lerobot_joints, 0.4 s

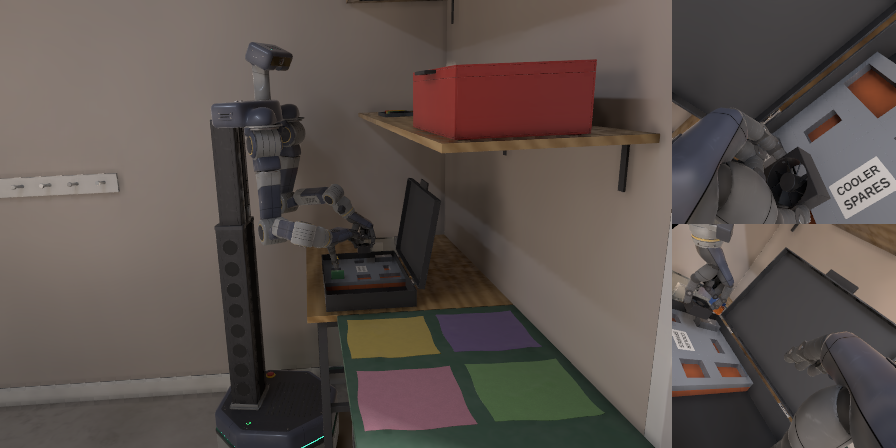R joints 57 9 1 89 70 -115 -92, 354 -302 202, 29 44 -85, 47 70 53, 96, tips 15 -12 123, 21 106 124, 4 106 125, -13 107 122, -28 104 102. L joints -17 -5 -20 104 -29 -73 47, 388 56 122, 0 1 -100, -99 -14 0, 29, tips 15 -16 124, 15 -76 125, 6 -45 63, -10 -43 56, -22 -42 51. Torso joints 740. Base. Camera 544 -1938 721, -13 96 -25, 99 12 -4
{"right_j1.pos": 57.0, "right_j2.pos": 8.7, "right_j3.pos": 0.8, "right_j4.pos": 88.6, "right_j5.pos": 70.1, "right_j6.pos": -115.0, "right_j7.pos": -91.8, "right_grip.pos": 100, "right_thumb_x.pos": 14.9, "right_thumb_y.pos": -12.0, "right_thumb_z.pos": 123.1, "right_index_x.pos": 21.1, "right_index_y.pos": 105.7, "right_index_z.pos": 124.2, "right_middle_x.pos": 4.0, "right_middle_y.pos": 106.3, "right_middle_z.pos": 125.3, "right_ring_x.pos": -12.5, "right_ring_y.pos": 106.7, "right_ring_z.pos": 121.6, "right_little_x.pos": -28.1, "right_little_y.pos": 104.4, "right_little_z.pos": 102.2, "left_j1.pos": -16.9, "left_j2.pos": -5.4, "left_j3.pos": -20.4, "left_j4.pos": 104.0, "left_j5.pos": -28.6, "left_j6.pos": -72.9, "left_j7.pos": 47.0, "left_grip.pos": 30, "left_thumb_x.pos": 15.1, "left_thumb_y.pos": -16.3, "left_thumb_z.pos": 124.1, "left_index_x.pos": 15.2, "left_index_y.pos": -76.1, "left_index_z.pos": 125.3, "left_middle_x.pos": 6.4, "left_middle_y.pos": -44.8, "left_middle_z.pos": 62.7, "left_ring_x.pos": -10.1, "left_ring_y.pos": -43.1, "left_ring_z.pos": 55.9, "left_little_x.pos": -22.0, "left_little_y.pos": -42.2, "left_little_z.pos": 50.7, "t1.pos": 740.2, "forward.pos": 0.0, "left.pos": 0.0, "turn_left.pos": 0.0}

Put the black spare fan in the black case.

{"right_j1.pos": 57.0, "right_j2.pos": 8.6, "right_j3.pos": 0.8, "right_j4.pos": 88.6, "right_j5.pos": 70.1, "right_j6.pos": -115.1, "right_j7.pos": -91.8, "right_grip.pos": 100, "right_thumb_x.pos": 14.9, "right_thumb_y.pos": -12.0, "right_thumb_z.pos": 123.1, "right_index_x.pos": 21.1, "right_index_y.pos": 105.6, "right_index_z.pos": 124.3, "right_middle_x.pos": 3.9, "right_middle_y.pos": 106.3, "right_middle_z.pos": 125.3, "right_ring_x.pos": -12.6, "right_ring_y.pos": 106.7, "right_ring_z.pos": 121.6, "right_little_x.pos": -28.2, "right_little_y.pos": 104.3, "right_little_z.pos": 102.2, "left_j1.pos": -23.7, "left_j2.pos": 5.5, "left_j3.pos": -27.7, "left_j4.pos": 94.2, "left_j5.pos": -29.6, "left_j6.pos": -80.3, "left_j7.pos": 61.1, "left_grip.pos": 15, "left_thumb_x.pos": 16.2, "left_thumb_y.pos": -31.1, "left_thumb_z.pos": 122.0, "left_index_x.pos": 16.3, "left_index_y.pos": -61.4, "left_index_z.pos": 122.3, "left_middle_x.pos": 6.4, "left_middle_y.pos": -44.8, "left_middle_z.pos": 62.7, "left_ring_x.pos": -10.2, "left_ring_y.pos": -43.3, "left_ring_z.pos": 55.8, "left_little_x.pos": -21.7, "left_little_y.pos": -42.2, "left_little_z.pos": 50.6, "t1.pos": 740.2, "forward.pos": 0.0, "left.pos": 0.0, "turn_left.pos": 0.0}
